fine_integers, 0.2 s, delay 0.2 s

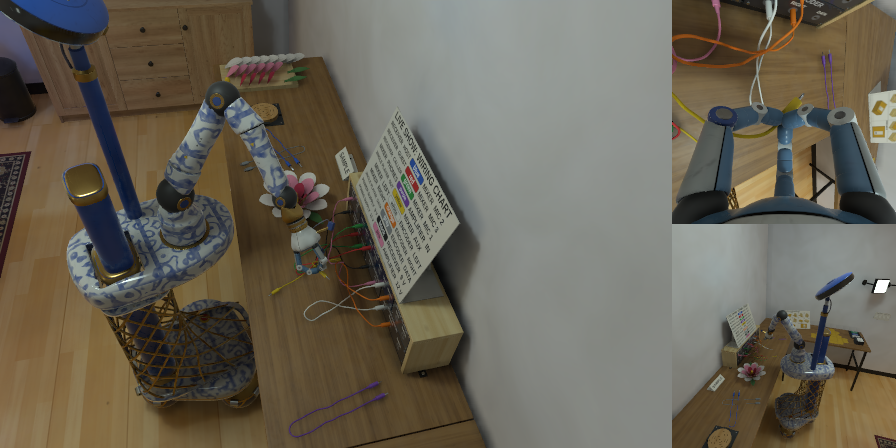R 357 -373 188, 14 -63 -77, -76 -57 32, 1, tips 0 -10 133, 5 3 130, -8 6 134. Base. Camera -140 -1165 1430, 38 56 -74, 86 -52 5
35719,-37283,18841,23180,-10043,5433,76,0,-953,13310,488,284,13002,-797,597,13353,0,0,0

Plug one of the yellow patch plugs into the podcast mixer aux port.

37567,-37832,18721,24644,-6397,6877,0,0,117,12565,-508,-328,12191,703,-393,12057,-3,-5,-1
